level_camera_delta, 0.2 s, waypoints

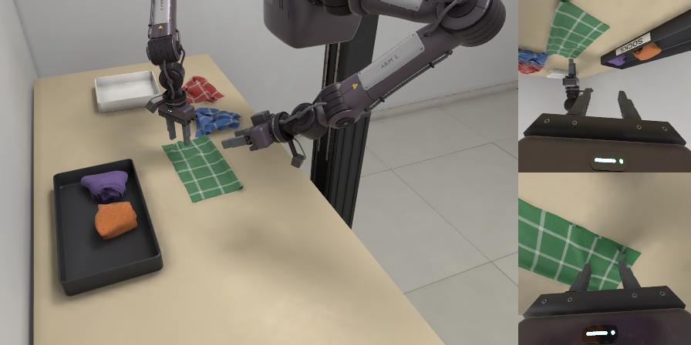R -246 742 1178, 0 100 0, -81 0 58, 50. L -61 578 915, -81 45 37, -47 -13 -88, 51. Base. Camera 803, 0 60 80, 100 0 0

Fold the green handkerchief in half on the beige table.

R514482481500515500497 L500500500 B500500500
